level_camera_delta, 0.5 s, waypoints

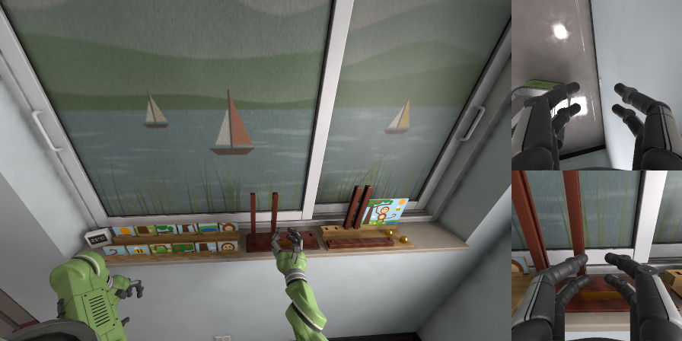R 106 499 460, -6 0 100, 100 0 6, 24, tips 18 -20 147, 18 20 147, -18 20 147, -18 -19 146. L -424 656 302, 2 98 17, 8 -17 98, 50, tips 18 33 146, 18 -33 147, -18 -33 147, -18 33 147. Base. Camera 1495, 0 45 89, 100 0 0

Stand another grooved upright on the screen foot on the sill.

R699500534500501500501t500500500i500500500m500500500r500499500 L500500500500500500501t500499500i500500500m500500500r500500500 B500500500
